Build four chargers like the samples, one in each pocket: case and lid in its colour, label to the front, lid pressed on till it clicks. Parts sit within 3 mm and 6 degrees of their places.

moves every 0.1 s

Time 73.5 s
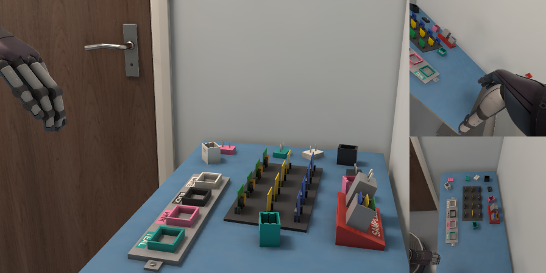C516 R445530382500600500597500477081t513490603i518589604m503590605r489590602l476588586e365488350

R500500501
hold
Ri501500500r500491501l500498501
Rm501500500r500464495l502480506
Ri502500500m502500500r502447473l505455497
Rr502458456l506449473
Rl503469461
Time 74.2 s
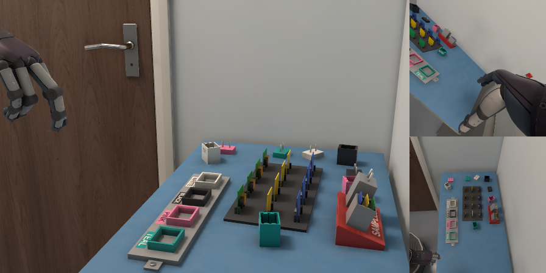C516 R445531382500600500597500477081t513490603i520589604m505590605r491536577l481542582e365488350

Rl502491469
Rl500500489
Rt500501500i500499500m500499500r500500496l501500495
R507497505501501500500t500512501i500486501m500488500
R518493510503504499500t500512501
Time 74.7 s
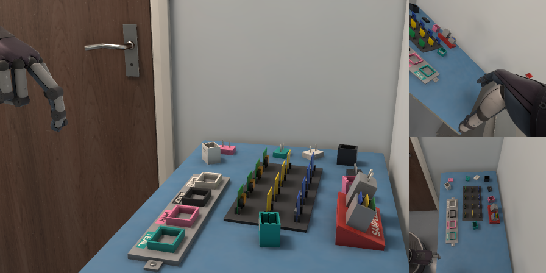C516 R446530383500600501597500476080t513493604i520584605m505586605r491534557l482533550e366487351

R531490517506506498500t500507501i500494500m500489500
R539489521507508497500t500505500i500497500
R543492523508508497500t500506500i500497500m500498500r500500499
R543497523508509497500t501520499i499490500m500493499r500500498l500500499
R534505518506507497500t500508500i500496500m500495499r500500499l500501500e530498516
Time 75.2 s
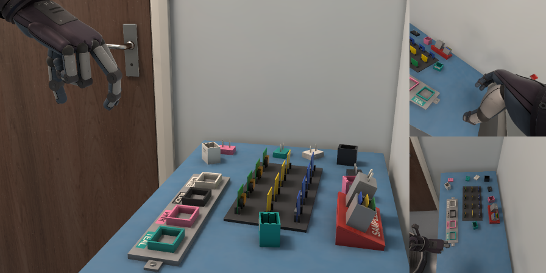C516 R464527392504599512593500464052t513508605i520572605m505574605r491533555l482533549e383483358

R522512512504505498500t500496500i500502500m500501500l500500501e519501510
R510512506r500500501l500500501
R503506503501501499500
Rm500501500
R499499501
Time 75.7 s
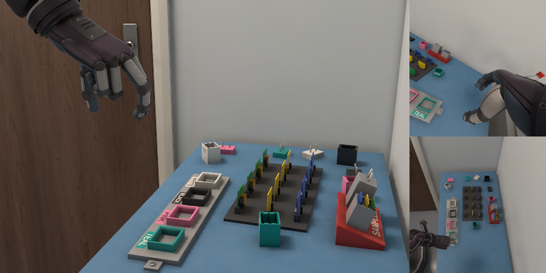C516 R471531396507598516592500460057t513505605i520574605m505575605r491533556l482533550e389484361

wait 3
R499499502
R499498502
R499498502
hold
hold
B501501501
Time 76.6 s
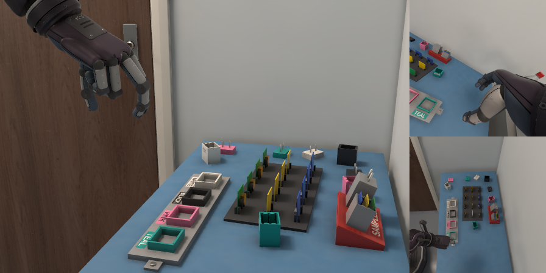C516 R470530396507598516592500460057t513504605i520574605m505575605r491533556l482533550e388484361

B506504505
B515510512
B526516521
B536523529
B544529536
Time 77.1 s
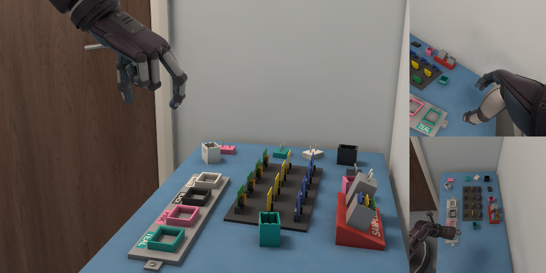C516 R484530407507598517594500465057t513504605i520574605m505575605r491533556l482533550e405483368

B550534541
B554536545
B556537546
B555537545
B553536544
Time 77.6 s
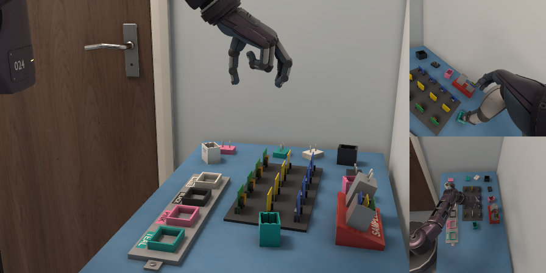C516 R524530443503598517598500481057t513504605i520574605m505575605r491533556l482533550e451483392

B549534541
B543529536
B536523529
B526516522
B516510513
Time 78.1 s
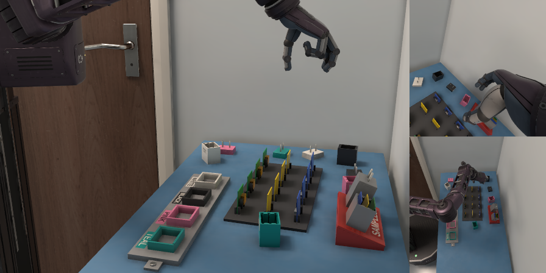C516 R549530475501598517600500493057t513504605i520574605m505575605r491533556l482533550e483483414

hold
hold
hold
hold
R501501503
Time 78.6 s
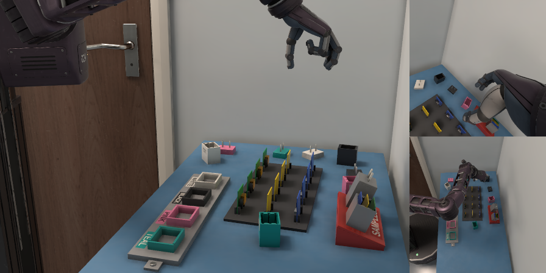C516 R550530476501598518600500493057t513504605i520574605m505575605r491533556l482533550e485484416

hold
hold
hold
hold
hold
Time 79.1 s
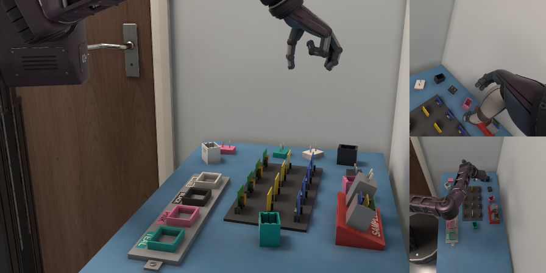C516 R550530477501598518600500493057t513504605i520574605m505575605r491533556l482533550e485484416

Re499503500
R499498501e499505500
Re498508501
Re498508501
Re498510501
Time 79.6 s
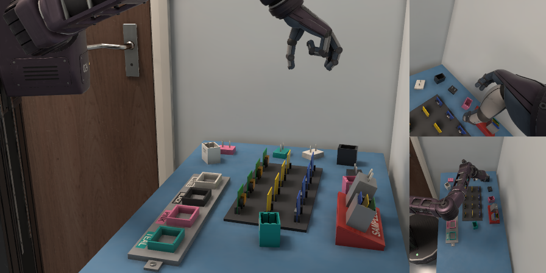C516 R550530477501598518600500493057t513504605i520574605m505575605r491533556l482533550e484486417

Re498511501
Re498513502
Re498514502
Re498513503
Re498514503
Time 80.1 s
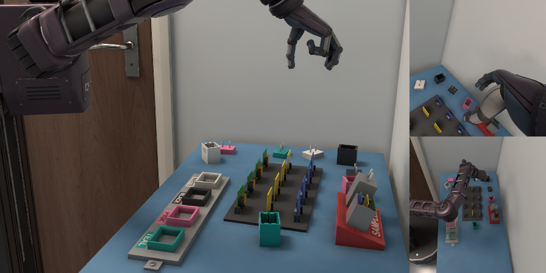C516 R550530477501598518600500493057t513504605i520574605m505575605r491533556l482533550e483492418

Re498514503
Re498514503
Re499513503
R499500501e499512503
Re499510503
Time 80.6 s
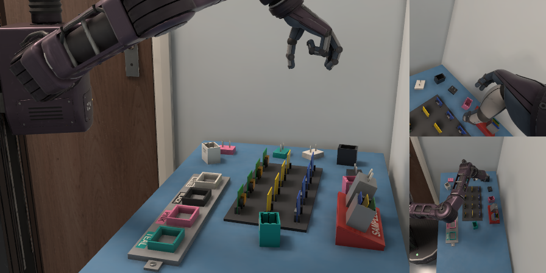C516 R550530477501598518600500493057t513504605i520574605m505575605r491533556l482533550e483499419

Re499509503
R499500501e499507503
Re499505502
hold
hold
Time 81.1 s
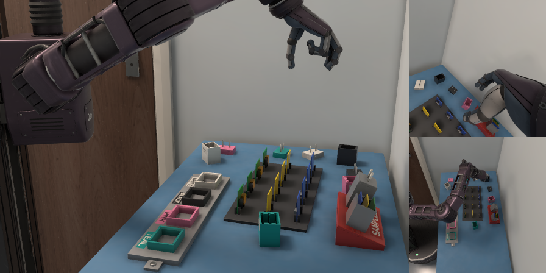C516 R550530477501598518600500493057t513504605i520574605m505575605r491533556l482533550e482502421

hold
hold
R509510511502503500500e505498509
R520519522505505499500e512499518
R529527532508507499500
R532531534509509499500
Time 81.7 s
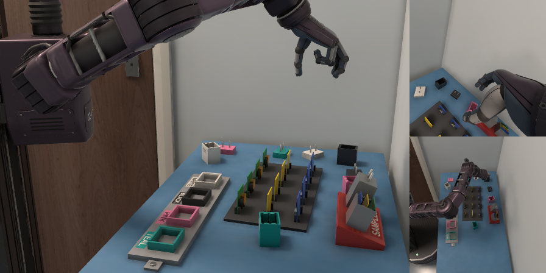C516 R557536484503597523599500488058t513504605i520574605m505575605r491533556l482533550e486502427

R533534535509509498500
R532536535508509497500
R531537535508509497500
R531539534508509497500
R530541532508509497500
